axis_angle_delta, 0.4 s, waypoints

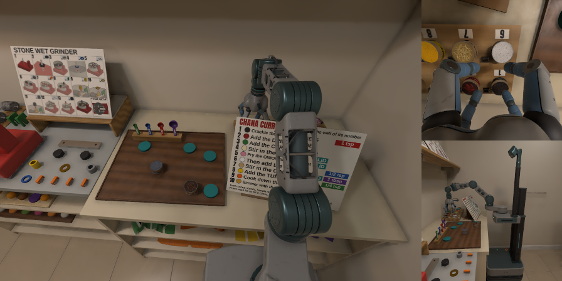R 699 38 960, -1 0 -100, 64 77 0, 74, tips 0 -47 157, 47 0 157, 0 47 157, -46 0 157. Base. Head 5 48. Camera 19 170 1566, 67 6 -74, 9 -100 0

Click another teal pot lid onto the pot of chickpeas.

position: -4.3 14.2 0.0; rotation: 0.02 -0.02 1.00 16.4; gripper: 7.4; thumb: 0.0 0.0 0.0; index: 0.1 0.0 0.0; middle: 0.0 0.0 0.0; ring: 0.0 0.0 0.0
base: 0.0 0.0 0.0
head: -0.1 0.0
